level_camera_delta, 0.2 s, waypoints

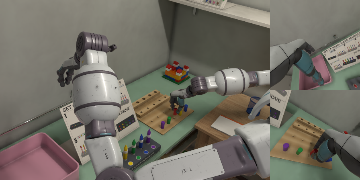R 301 971 1324, 1 100 0, -58 1 82, 4, tips 22 42 153, 23 78 155, 8 54 86. L -192 585 908, 0 100 0, 77 0 -64, 119, tips 22 14 152, 30 -130 154, 6 -130 154. Base. Camera 1050, 3 54 84, 100 -6 0

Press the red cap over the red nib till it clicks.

R501498500500500500496t501508497i501492497m500500497 L500500500 B500500500
